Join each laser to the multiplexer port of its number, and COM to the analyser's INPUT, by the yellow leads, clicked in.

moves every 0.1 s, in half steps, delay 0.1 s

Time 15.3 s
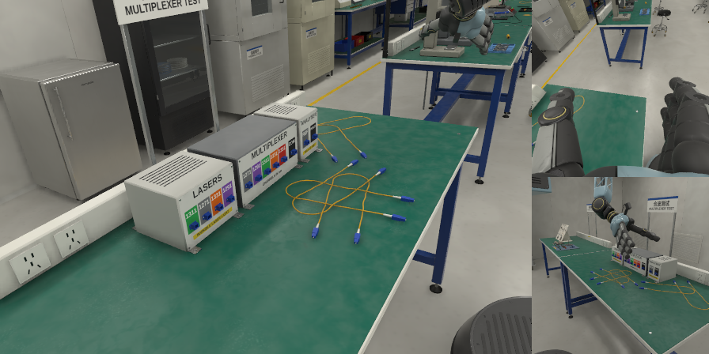C527 R639561578527550582591513462152t500408676i530590678m500590678r470590678e574423493

hold
Ri500503499r500503499
Ri500513494r500513494
Ri500520490r500520490
Ri500528483r500528483
Ri500522485r500522485
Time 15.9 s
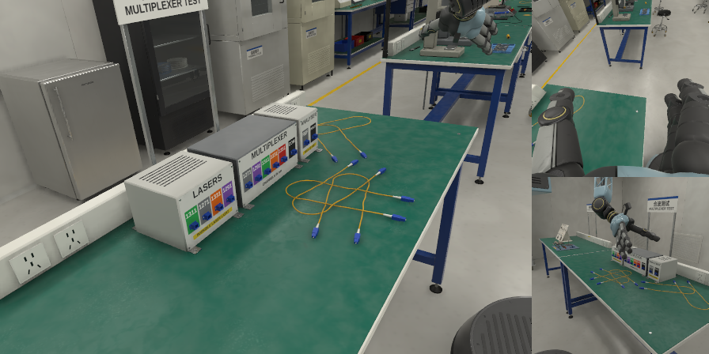C527 R639561578527550582591513462152t500408676i530610668m500590678r470610668e574423493

Ri500512491r500512491
Ri500506495r500506495
Ri500503497r500503497
Rt500496498m500498500
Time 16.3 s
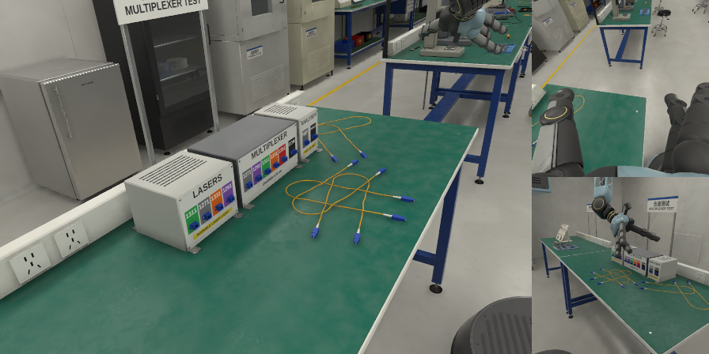C527 R639561578527550582591513462152t500407676i530623659m500590678r470623659e574423493

Rt500497497m500496500
Rt500503500m500479506
Rt500529510m500476506
Rt500536511m500476505
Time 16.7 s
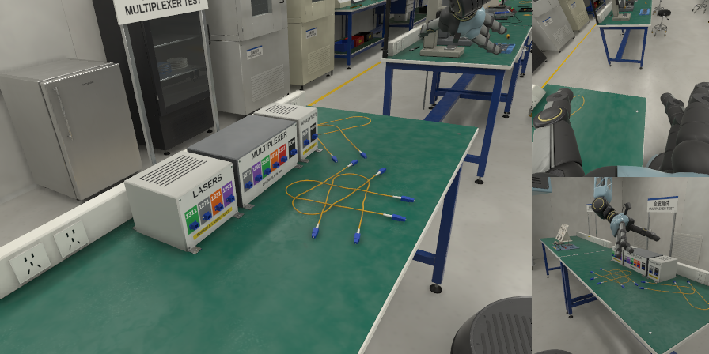C527 R639561578527550582591513462139t500411677i530621660m500574683r470621660e574423493

Rt500534509m500476503
Rt500522503m500476501
Rt500514501m500476500
Rt500511499m500481498
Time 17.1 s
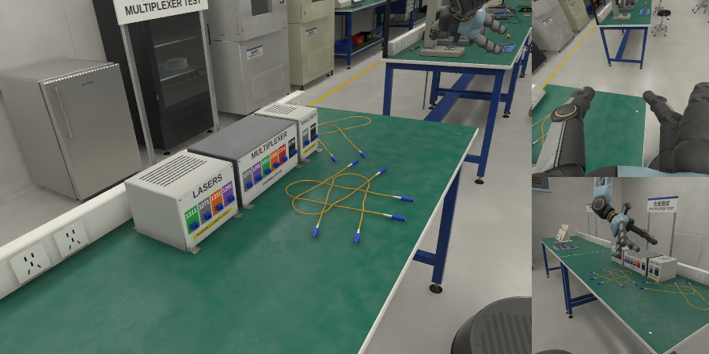C527 R639561578527550582591513462077t500444685i530621660m500545685r470621660e574423493

Rt500512498m500486497
Rt500514497m500490497
Rt500515496m500491497
Rt500515495m500492496
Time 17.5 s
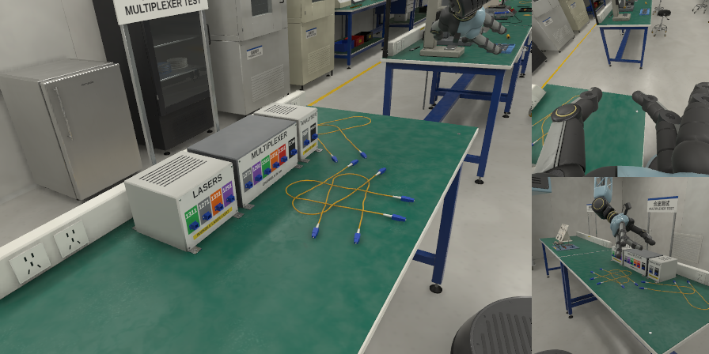C527 R639561578527550582591513462047t500459683i530621660m500529682r470621660e574423493

Rt500515494m500494497
R502500501502502501500t500522495m500491498
R504502501502508507500t500516496m500492499
R510506503503516513500
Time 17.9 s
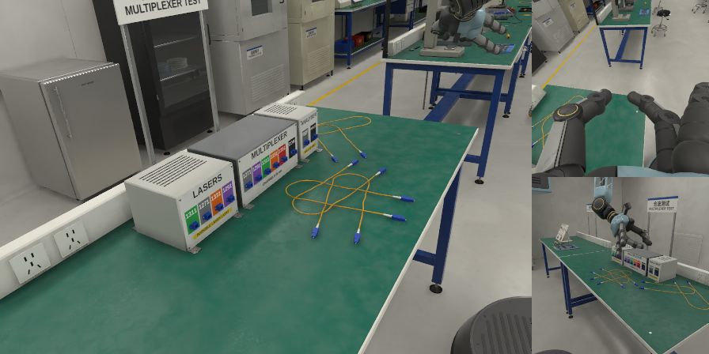C527 R639561578528550582590515460017t500479677i530621660m500519679r470621660e574423493

R516510505506526521500t500508499m500494500
R522514508509536528500m500495500
R526518506509544536500t500505500m500494500
R526520506513550541500t500505500m500494500
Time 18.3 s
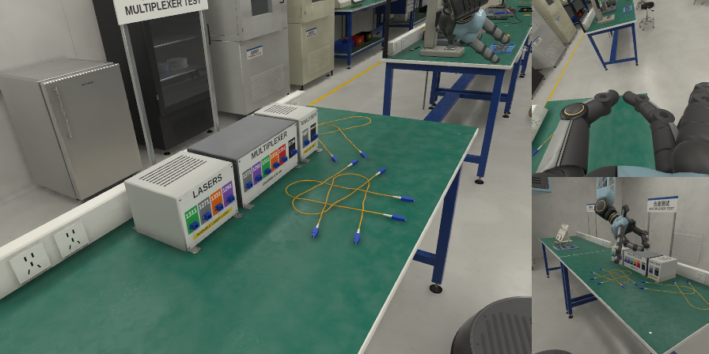C527 R643564579538551577574533442003t500487676i530621660m500513678r470621660e577422500

R526524503514554543500t500504500m500494500
R522524502516554541500t500505498i500503497m500492497r500503497
R517526498516554541500t500517492i500500499m500474486r500500499
R515528497516556541500t500512495i500491507m500483492r500491507
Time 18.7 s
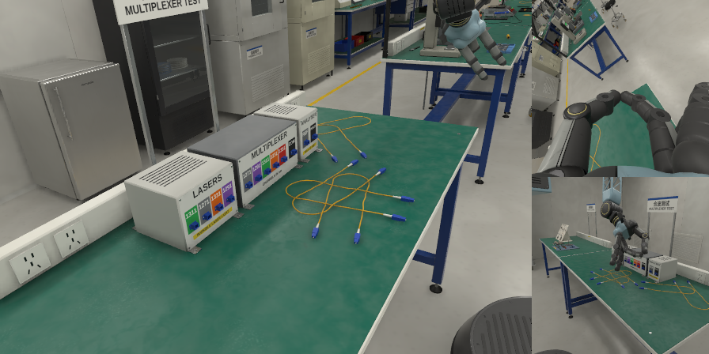C527 R648569579549556567535558426000t500490676i530620661m500508678r470620661e582421510

R513530497517556542500t500505498i500488509m500493497r500488509
R508530496517558542500t500502499i500494504m500497498r500494504
R501530496517558542500t500502499i500502498m500497498r500502498e538488552
R498530496518558541500t500502499i500507495r500507495e540488553
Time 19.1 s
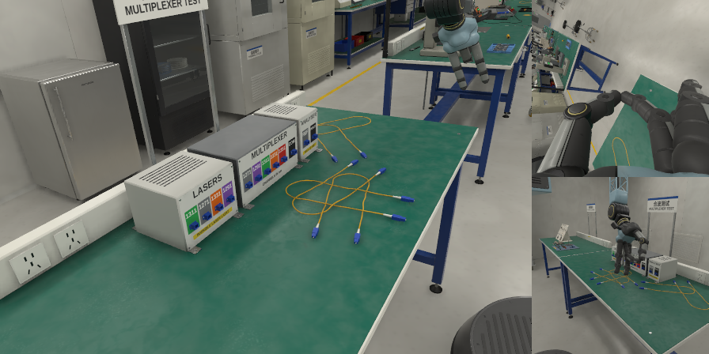C527 R650575578556563553486571430000t500490676i530606672m500510678r470606672e589420519

R495530496518560541500t500502499i500509493r500509493e539490550
R490530497518562541500i500509494r500509494e536492542
R483530499518562541500e539494544
R480530502521562540500e539494544
